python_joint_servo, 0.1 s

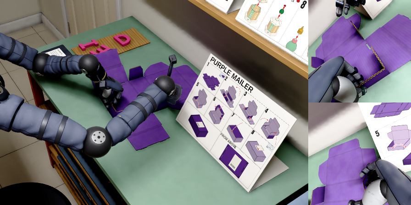R joints 62 34 -55 67 84 -59 65, 683 -130 121, -12 84 -52, 83 -21 -52, 40, tips 15 9 124, 15 84 125, 6 44 74, -10 40 66, -22 39 60. L joints 44 1 -55 96 16 -105 58, 493 -56 49, -19 -1 -98, -98 0 19, 0, tips 15 -34 123, 21 -45 122, 3 -46 122, -12 -46 120, -28 -49 109. Torso joints 682. Base. Camera 96 -1261 1182, 33 67 -67, 90 -44 -1
right.servo_j([1.080, 0.589, -0.963, 1.177, 1.468, -1.036, 1.131])
right.gripper.move(0.040)
right.move_thumb(0.015, 0.009, 0.124)
right.move_index(0.015, 0.084, 0.125)
right.move_middle(0.006, 0.044, 0.074)
right.move_ring(-0.010, 0.040, 0.066)
right.move_little(-0.022, 0.039, 0.060)
left.servo_j([0.761, 0.015, -0.957, 1.668, 0.276, -1.827, 1.012])
left.gripper.move(0.000)
left.move_thumb(0.015, -0.034, 0.123)
left.move_index(0.021, -0.045, 0.122)
left.move_middle(0.003, -0.046, 0.122)
left.move_ring(-0.012, -0.046, 0.120)
left.move_little(-0.028, -0.049, 0.109)
torso.move(0.682)
base.move(0.000, 0.000, 0.000)

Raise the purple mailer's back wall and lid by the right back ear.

right.servo_j([1.075, 0.582, -0.967, 1.166, 1.446, -1.026, 1.227])
right.gripper.move(0.039)
right.move_index(0.015, 0.085, 0.125)
left.servo_j([0.746, 0.018, -0.970, 1.641, 0.270, -1.801, 1.013])
left.move_thumb(0.020, -0.072, 0.104)
left.move_index(0.019, -0.032, 0.115)
left.move_middle(0.005, -0.041, 0.119)
left.move_ring(-0.011, -0.043, 0.119)
left.move_little(-0.028, -0.050, 0.109)
torso.move(0.681)
